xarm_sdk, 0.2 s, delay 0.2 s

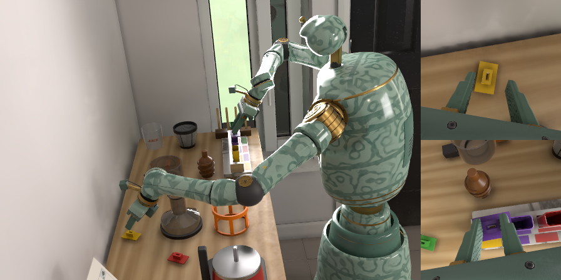R 498 7 175, 50 26 -83, 47 -88 1, 25. L 664 518 69, 56 0 -83, -1 -100 -1, 44. Base. Camera -210 1608 1040, 40 -79 -46, -91 -40 -10
right.set_servo_cartesian([497.9, 7.4, 175.4, 179.5, -34.3, 28.3])
right.set_gripper_position(196)
left.set_servo_cartesian([663.9, 517.9, 68.9, -179.6, -34.4, -0.6])
left.set_gripper_position(343)
base.move(0.0, 0.0, 0.0)

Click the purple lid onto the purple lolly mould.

right.set_servo_cartesian([501.0, -43.8, 147.8, 179.4, -33.6, 24.7])
right.set_gripper_position(136)
left.set_servo_cartesian([663.8, 517.9, 69.1, -179.5, -34.3, -0.6])
base.move(0.2, -0.1, 0.0)
